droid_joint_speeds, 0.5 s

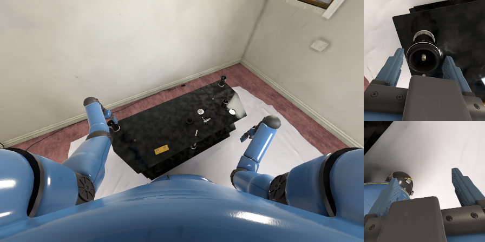R joints 35 9 101 0 -110 -35, 410 -450 570, 0 0 -100, 0 -100 0, 94. L joints 33 40 46 0 -86 -25, 564 533 538, 0 0 -100, 15 -99 0, 72. Torso joints 407. Base. Head 0 58. Camera 99 0 1318, 52 0 -85, 0 -100 0

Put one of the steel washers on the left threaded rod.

[0.00, 0.00, 0.00, 0.00, 0.00, 0.00, 0.00, -0.13, -0.43, 0.84, -0.13, -0.26, -0.42, 0.43, 0.000, 0.000, 0.000, 0.000, 0.00, 0.00]
